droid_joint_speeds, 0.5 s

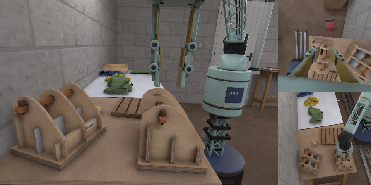R joints 38 57 48 0 75 -35, 846 -642 266, 1 -1 -100, -6 -100 1, 45. Torso joints 157. Camera 1235 -729 338, -96 4 -28, 3 100 4

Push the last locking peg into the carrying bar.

[0.00, -0.12, 0.11, 0.00, 0.01, 0.00, 0.75, 0.000]
